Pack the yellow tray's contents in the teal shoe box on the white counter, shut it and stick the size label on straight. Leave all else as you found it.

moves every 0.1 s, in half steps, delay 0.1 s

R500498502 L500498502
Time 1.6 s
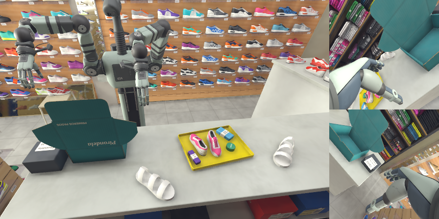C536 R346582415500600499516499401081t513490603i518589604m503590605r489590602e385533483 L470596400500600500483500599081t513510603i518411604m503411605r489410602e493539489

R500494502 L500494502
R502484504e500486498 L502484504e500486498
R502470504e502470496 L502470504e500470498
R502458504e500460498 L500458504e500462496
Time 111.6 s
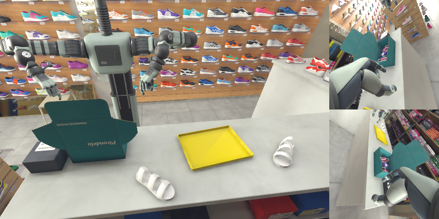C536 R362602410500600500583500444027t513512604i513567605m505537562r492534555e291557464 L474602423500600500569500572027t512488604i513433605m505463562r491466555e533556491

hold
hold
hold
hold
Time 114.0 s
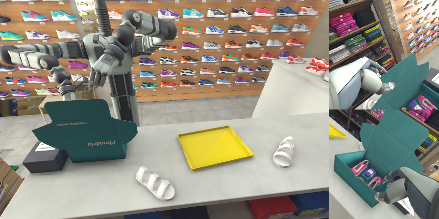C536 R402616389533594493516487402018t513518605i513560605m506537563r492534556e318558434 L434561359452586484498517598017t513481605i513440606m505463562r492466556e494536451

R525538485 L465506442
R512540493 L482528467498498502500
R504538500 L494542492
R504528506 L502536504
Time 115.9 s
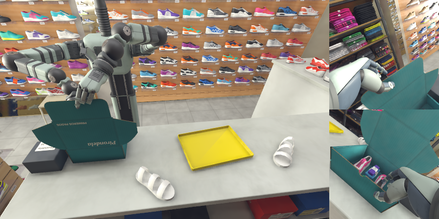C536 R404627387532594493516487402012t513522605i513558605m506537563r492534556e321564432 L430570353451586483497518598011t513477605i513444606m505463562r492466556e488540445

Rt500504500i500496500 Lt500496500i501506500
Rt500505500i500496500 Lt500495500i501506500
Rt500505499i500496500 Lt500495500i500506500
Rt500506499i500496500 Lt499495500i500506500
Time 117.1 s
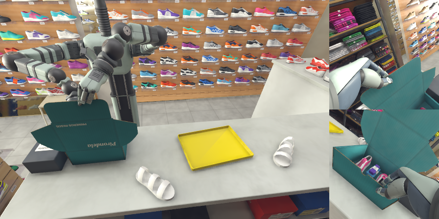C536 R404627387532594493516487402000t513531605i514545606m506537563r492534556e321564432 L430570353451586483497518598000t513469605i514459605m506463560r492466554e488540445

R500512504t501513495i502491495m500500497r500500497 L500500508496500498500r500500498
R500512504500500500500t501511496m500500497 L499498520490500498500
R500512502t500509497i502490496m500500497r500500498 L498500532480500497500i500511496m500500497r500500498e543518512
Ri501490496m500500497r500500498 L498504544472500499500
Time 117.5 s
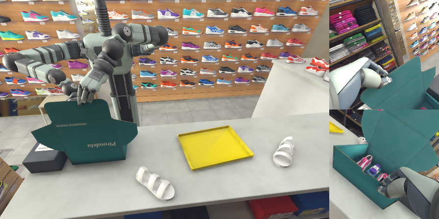C536 R404628387533594492516486402000t514535604i515545605m506537559r492534553e321565432 L430571356453585476497526597000t513467604i514457605m506463557r492466551e494542447

Rr500500498 L498508550466502498500i502512495r500500498
Rm500500497r500500498 L497512552462502496500m500500498r500500498
L498518548462500496500
Rm500500498r500500498 L498520540462500496500
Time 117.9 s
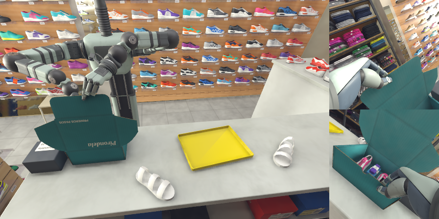C536 R404628387533594492516486402000t514535604i514545605m506537556r492534550e321565432 L429572365454578457499548588000t514467604i515457605m506463554r492466549e506548453

Rm500500498r500500498 L496526534462500496500t500490496m500499499r500499499
L497530530462500496500
L497536524462502496500e518564501
Rm500501499r500501499 L499540518462502496500e506572494
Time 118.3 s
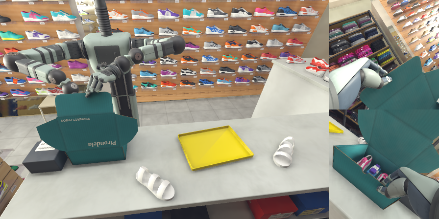C536 R404628387533594492516486402000t513535604i514545605m506537554r492534548e321565432 L428576373456560433500574567000t514465604i515455606m506462553r492465548e512558456

L499540512466500494500t499492497r500499499
L500532508474498495500
L502520506482498497500
R500510504t499508497r499501499 L502510502490500500500
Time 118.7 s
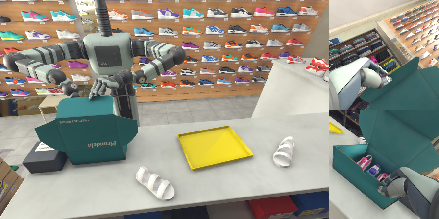C536 R405628387533594492516486402000t514535604i514544605m506538553r492535548e321565432 L428582375458548423502585552000t514466604i515456606m506462553r492464547e511568453

hold
hold
L502508498t499493497i501510496
L502514496500500498500t500497499i500504499
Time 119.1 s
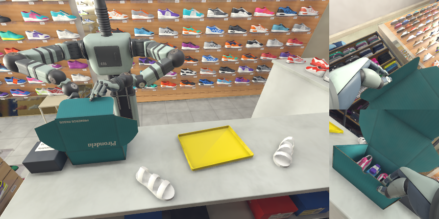C536 R405628387533594492516486402000t513535604i514545605m506538553r491536547e321565432 L428582376458546422502587550000t514466604i515456606m506462553r492464547e511569453

L502514496504500498500t501500500i500499500
L502512498508500500500t500501500
L502514500508500502500i500499500
L502518500508498502500i500498500
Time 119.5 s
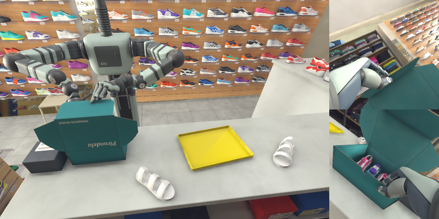C536 R405628387533594492516486402000t513535604i514545605m506538553r491536547e321565432 L428586375457549424501584554000t514469605i515456606m506462553r492464547e511569453

L502522500510498502500t500501499i500496499
L500526502510498502500t500505499i499489499m500501502r500501502
L500530500510500502500t499511500i498486497m500500505r500501504
L500532498510500502500t499513500i498483496m500500505r500501504
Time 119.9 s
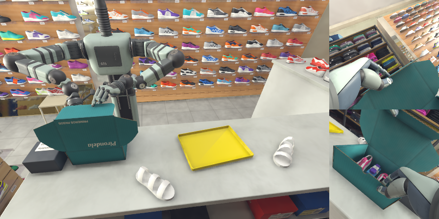C536 R405628387533594492516486402000t513535604i514545605m506538553r491536547e321565432 L428591375457553427499580560007t513474604i514446605m506463555r492465549e511570453

L500534496510498502500t499512500i498483496m500500505r500501505
L500536492510498504500t500507500i498487497m500501504r500501504
L501534486510500504500i498493500m500501503r500501503
L503532482510500502500i499499501m500500502r500500502
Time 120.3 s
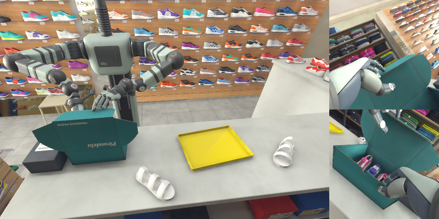C536 R405628387533594492516486402000t513535604i514545605m506538553r491536547e321565432 L428598374456557430496576565027t513485604i512428601m506463561r492466554e509572452

L503526478510498502500i500503502e492510494
L503522476510498502500i500506502e492512492
L501516478508498502500i500507502
L501512482508498502500t500499500i500508502
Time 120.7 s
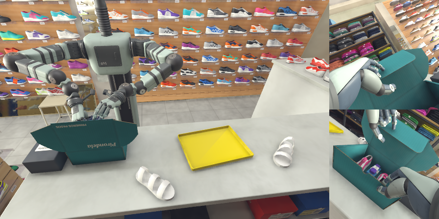C536 R405628387533594492516486402000t513535604i514545605m506538553r491536547e321565432 L429604369456561434494571570027t513486604i512429603m506463562r492466555e508574451

L501506486506500502500i501507502
Li501506501
L500496506
L499490516i500503500
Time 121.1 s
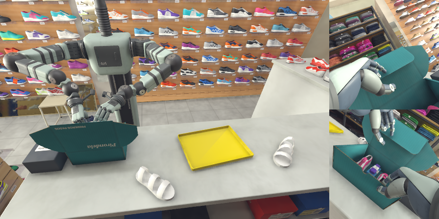C536 R405628387533594492516486402000t513535604i514544605m506538553r491536547e321565432 L429605367455562436493569572022t513485604i513437605m506463562r492466555e508574451

L499484526
L496478532i500501500
L496470534
L498462532i500499500
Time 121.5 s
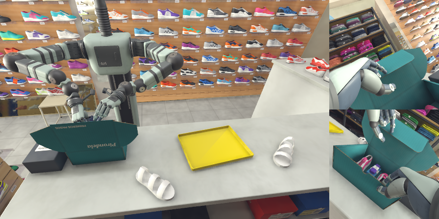C536 R405628387533594492516486402000t513535604i514545605m506538553r491536547e321565432 L428601373455562436493569572021t513485604i513438605m506463562r492466555e510571453

L499456526
L497450518
L497450512i500499500
L500454508e508484508
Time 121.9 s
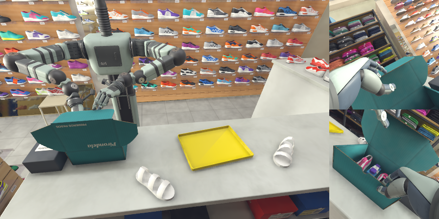C536 R405628387533594492516486402000t513535604i514545605m506538553r491536547e321565432 L428591377455562436493569572022t513485604i513437606m506463562r492466555e513565455

L501464514e506486508
L503476522e506490508
L501486516e506492506
hold
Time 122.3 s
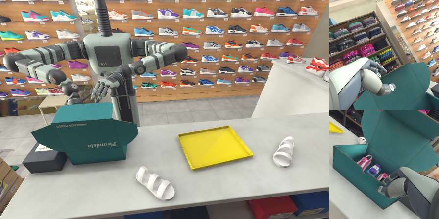C536 R405628387533594492516486402000t513535604i514545605m506538553r491536547e321565432 L428584381455562436493569572022t513485604i513437606m506463562r492466555e515562457

hold
hold
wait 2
L500500500
L498502498
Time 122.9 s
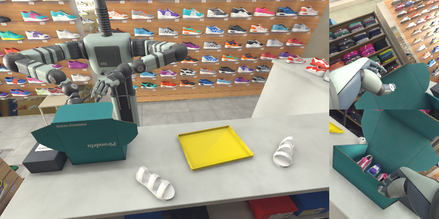C536 R405628387533594492516486402000t513535604i514545605m506538553r491536547e321565432 L428584381455562436493569572022t513485604i513437606m506463562r492466555e514562457

Rt498508497r500501500
hold
hold
R500500502500500500500
hold
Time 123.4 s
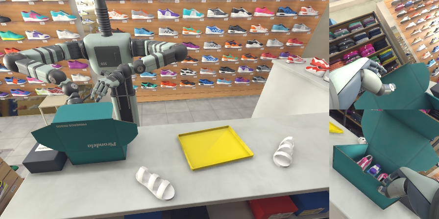C536 R405628387533594492516486402000t513535604i514545605m506538553r491537547e321565432 L428584380455563436493569572022t513485604i513437606m506463562r492466555e514562457

L500498502
hold
R500498502
hold
hold
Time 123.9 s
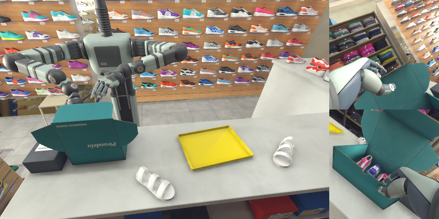C536 R405628387533594492516486402000t512535604i514545605m506538553r491537547e321565432 L428584380455562436493569572022t513485604i513437606m506463562r492466555e514562457

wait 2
Rt500504499i501494498 Lt500497501i500503500
Rt500499500i500499500 Lt500496500i500505499
Ri500501500 Lt500499500i500502500
Lt500499500
Rt500499500i500501500
Ri500501500
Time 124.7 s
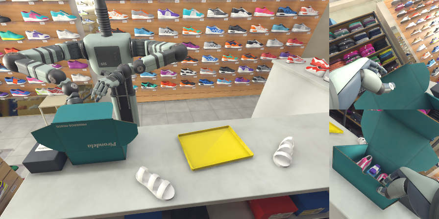C536 R405628387533594492516486402000t512532604i514547605m506538553r491537547e321565432 L428584380455563436493569572018t513482605i513439606m506463562r492466555e514562457

Rt500495500i499505500
Rt500491500i499509500m500501503r500499504
Rt500488500i499512500m500499506r501497505
Rt500490500i499510500m500499504r501498505
Ri500506500m500499505r500499504
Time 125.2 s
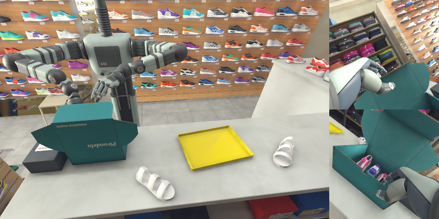C536 R405628387533594492516486402015t512520604i512559605m506537558r492534552e321565432 L428584380455563436493569572018t513482605i513439606m506463562r492466555e514562457

Rm500499503r500500504
Rm499500504
hold
R500496504m500500501 L512498507502500504500
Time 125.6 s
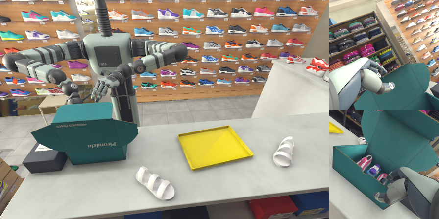C536 R405628387533594492516486402018t512519604i513561605m505537562r492534555e321565432 L428584380455563436493569572018t513482605i513439606m506463562r492466555e514562457

R498488504 L533494512505498510500
R498472504500500502500 L561490517509496518500
R500452504 L587486522513496527500
R494440504500502496500 L603492515516496533500
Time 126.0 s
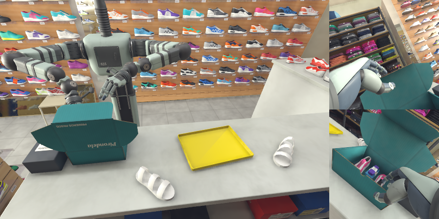C536 R404622387533594492516487402018t512519604i513561605m505536562r492534555e321561432 L440582383448560439482562576018t513482605i513439606m506463562r492466555e523562468

R476438501501504488500 L604504501518496537500
R448444491501508478500 L599516485520494541500
R423452482502514464500 L594526469522494543500
R411462472502518454500e408542576 L586534456522494545500
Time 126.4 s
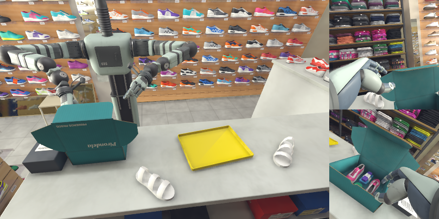C536 R395610385548587490507485401018t512519604i513561605m505536562r492534555e308560442 L463585380433550445463541583018t513482605i513439606m506463562r492466555e531566482

R410470461502520450500e422546576 L579538452522494545500e500526500
R414472454501522448500e443538565 L569544443524492547500
R422474452501522448500e459530552 L553548433525492551500
R429478444501522448500e476526537 L533540432520494541500
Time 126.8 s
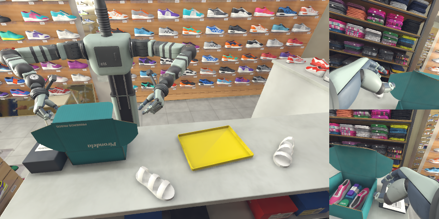C536 R375602373578560480483489402018t512519604i513561605m505536562r492534555e294568457 L478595366419530449448505585018t513482605i513439606m506463562r492466555e529571478

R439482435501522448500e493524512 L511526440511496521500
R456484424500520452500e511522485 L498510460504498506500
R472484415500516456500e526520461 L497502486
R492486420500512468500e537520450
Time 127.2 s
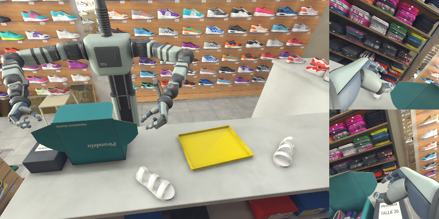C536 R367599355590530469468499405018t512519604i513561605m505536562r492534555e295573455 L478598358418527449447500585018t513482605i513439606m506463562r492466555e525573471

R509492438
R512496463
R507496486500502500500
hold
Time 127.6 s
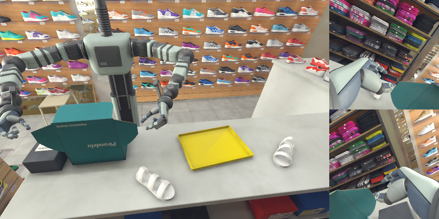C536 R369598347590527467466500406018t512519604i513561605m505536562r492534555e300574448 L479598358418527449447500585018t513482605i513439606m506463562r492466555e526572471

hold
hold
hold
hold
R502500500 L502498502
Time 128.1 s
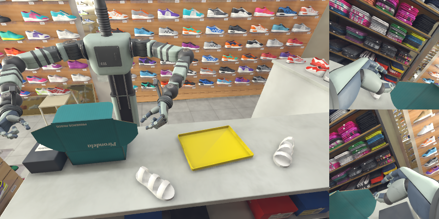C536 R368598348590527467466500406018t512519604i513561605m505536562r492534555e300574448 L479598358418527449447500585018t513482605i513439606m506463562r492466555e526572471

hold
hold
L500498502
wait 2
R506502498 L496500504500498502500
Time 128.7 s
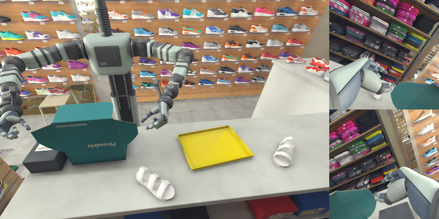C536 R369598347590527467466500406018t512519604i513561605m505536562r492534555e300574448 L479598358418527449447500585018t513482605i513439606m506463562r492466555e525572471

R516506495 L490502505498496502500
R530506496500500498500 L478502503498496500500
R542502500 L464502500
R546500504 L456500498500498500500
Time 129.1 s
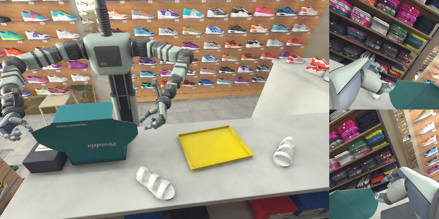C536 R373599346591526467466501406018t512519604i513561605m505536562r492534555e304575445 L475598358419526447445500584018t513482605i513439606m506463562r492466555e525573469

R544498506 L456498498
R536498506 L462498498
R526498505 L472498499
R514498505 L486498501
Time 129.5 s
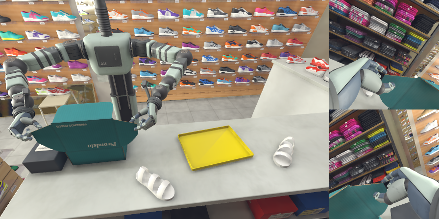C536 R382599347591526467466501406018t512519604i513561605m505536562r492534555e307575442 L467599357420526446445500583018t513482605i513439606m506463562r492466555e522573466

hold
hold
hold
hold
hold
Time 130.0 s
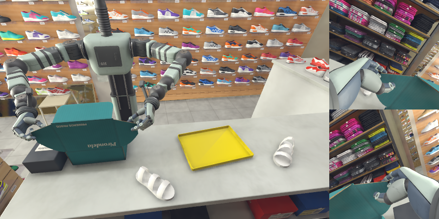C536 R383599347591526467466501406018t512519604i513561605m505536562r492534555e307575442 L466598357420526446445500583018t513482605i513439606m506463562r492466555e522573466

R498498502
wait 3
Rt500502500i499497500 Lt500496500i500504500
Rt500504500i499496500 Lt500495500i500506500
Ri500496500 Lt500495500i500506500
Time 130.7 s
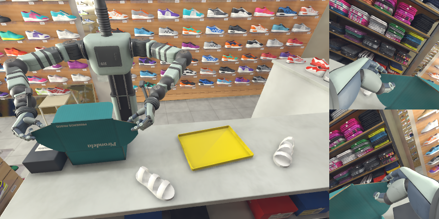C536 R383599347591526467466501406016t512519604i512559605m505536562r492534555e307575442 L466598357420526446445500583015t513480605i513441606m506463562r492466555e522573466

Rt500503500i500495500 Lt499495500i500506500
Rt500503500i500495500 Lt499496500i500506500
Ri500495500 Lt500495500i501506500
Rt500503500i501495500 Lt500495500i501506500
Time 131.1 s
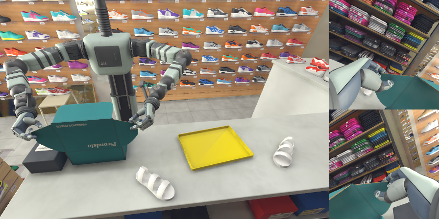C536 R383599347591526467466501406009t513523604i513554605m505536562r492534555e307575442 L466598357420526446445500583006t512474605i513449606m506463562r492466555e522573466

Rt500503500i501495500 Lt500495500i501506500
Rt500503500i501495500 Lt500495500i501506500
Rt500503500i500495500 Lt500495500i500505499
Rt500503500i500495500 Lt500496498i500505498
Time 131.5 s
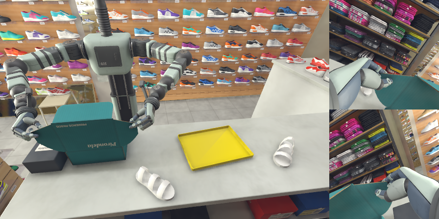C536 R383599347591526467466501406002t513527604i514547606m505536562r492534555e307575442 L466598357420526447445500583000t513470605i514455606m506463562r492466555e522573466

Rt500503501i501495500 Lt501490496i501509496m500500498r500500498
Rt500503500 L500498502t502484493i502511495m500500497
Rt500504500 Lt502482493r500500497
R500496508498504500500t500504499i500496499 L498498506500496500500t501483494i501508496m500500497
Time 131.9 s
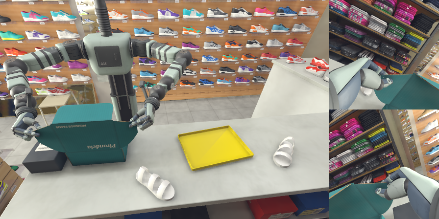C536 R383599347591526467466501406000t513529605i514544606m505536562r492534555e307575442 L466599357420526447445500583000t513470605i514460605m506463560r492466554e522573465

R501496514498510500500t501509497i501491496m500500499r500500499 L495498514500490500500t501484494r500500498
R505498524500518500500t501514495i502486494m500500497r500500497 L491498526500482500500t502486495i502510495m500500497r500500498
R508500536500526500500t502514494i503487494 L486500535500474500500
R512500541500530500500t502513495m500500497 L478500537500470500500t502488496i502512495m500500497r500500498
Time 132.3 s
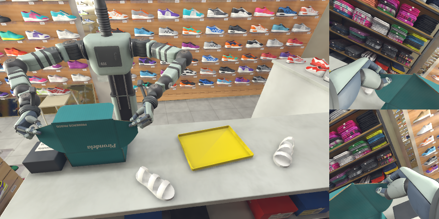C536 R384599350587526458456500410000t513532604i516541605m505536560r492534553e305576443 L465599360426526439436500577000t512466604i514457605m506463557r492466551e523573467

R518500539500532500500m500500497r500500498 L472500535500470500500
R526502537500532500500r500500498e523518481 L466500530500470500500t502490496m500500498r500499498
R532502534502532498500m500500497r500500498 L461502526500468500500
R535500528502532498500 L459502522500468500500e462520456
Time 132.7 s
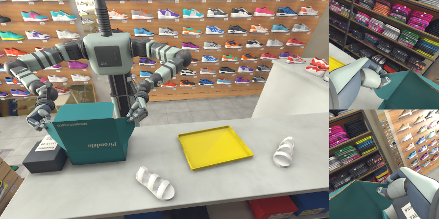C536 R387599358572526436433500425000t513532604i514542605m506537556r492534551e308578441 L459599367445527421418500557000t513466604i514457605m506463554r492465549e520574463

R537502526500532500500m500500498r500500498 L459500518500468500500m500499499r500499499e454530454
R541502522500530500500 L457500512500468500500e444538449
R543500516500530502500m500501498r500501498 L456500506498470500500
R538502510500526502500 L460500502498474500500
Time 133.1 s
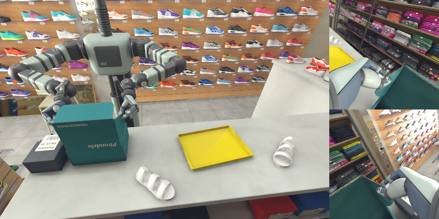C536 R394599361554526420417499444000t514532604i514542605m506537554r492534549e321581433 L452599369466526410407500536000t513467604i514456605m506462553r492464548e509581453

R534502508500518500500 L466500500500482500500
R526500505500510500500 L474498501502490502500
R516500505t500512496r500501499
L488500501500502500500
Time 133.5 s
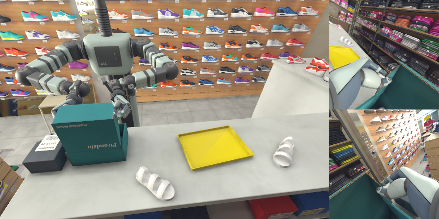C536 R398599362545526415412499453000t514532604i514544606m506538553r492535548e328582429 L448599369476527407403500525000t514466604i513454606m506462553r492464548e502585448

hold
hold
R512506509502494498500 L488502505500506502500
R513512517504494498500 L485508513502508500500t499490496i503516493r500499499
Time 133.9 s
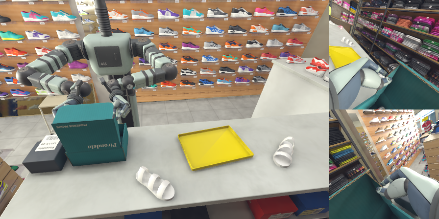C536 R398599362545526415412499453000t514532604i514544606m506538553r492536547e328582429 L448599369476526406403500525000t514466604i513454606m506462553r492464548e502585448

R511518525506492500500 L485514521504510500500
R510524531506490500500 L485520525506510500500
R508530532506490502500t500511496i503483493 L487526527506510500500
R506532530506488502500 L489530527506510498500
